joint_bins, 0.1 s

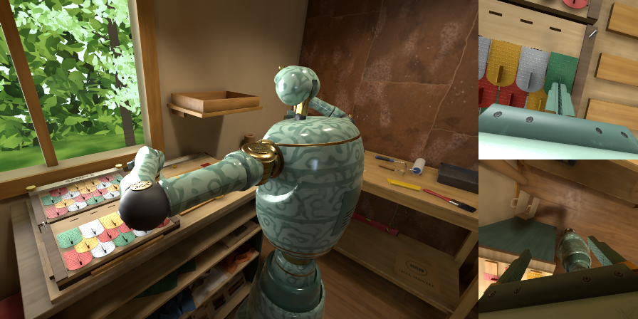R joints 154 91 -116 121 -137 150 -148, 338 -431 240, 0 1 -100, -86 -50 -1, 110. L joints 109 93 -106 124 -128 82 11, 421 429 83, 32 0 -95, 0 -100 0, 3. Torso joints 285. Base. Camera -266 687 567, 62 -68 -40, -72 -69 6

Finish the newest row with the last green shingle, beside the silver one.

128 128 128 128 128 127 128 255 126 127 127 127 128 125 130 0 128 128 128 128
